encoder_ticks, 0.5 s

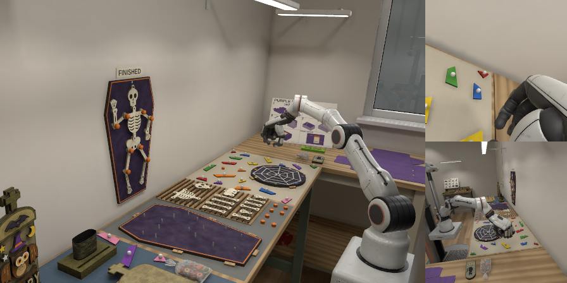R joints 41 52 35 -1 70 -51, 730 -484 83, 1 0 -100, 97 -25 1, 8, tips 24 45 155, 25 88 157, 9 62 105, -14 57 94, -30 55 85. Torso joints 306. Base. Camera -26 1282 641, 52 -81 -28, -83 -56 5
2519,2635,2452,2036,2848,1470,8,24,45,155,25,88,157,9,62,105,-14,57,94,-30,55,85,306,0,0,2048

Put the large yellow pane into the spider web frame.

2520,2638,2476,2052,2818,1468,8,24,45,155,25,88,156,9,62,106,-14,58,94,-29,55,85,306,0,0,2048
